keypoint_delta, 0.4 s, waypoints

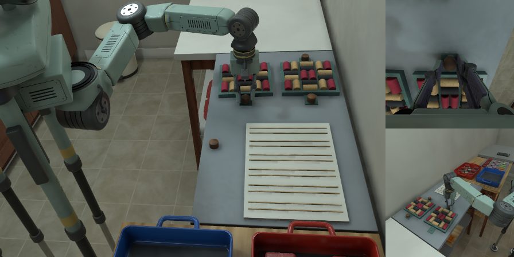R 86 761 997, 0 100 0, -100 0 9, 30. Base. Camera 795, -7 66 74, 99 11 0

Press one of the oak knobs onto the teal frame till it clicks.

R500493499510500499489500501 B500500500
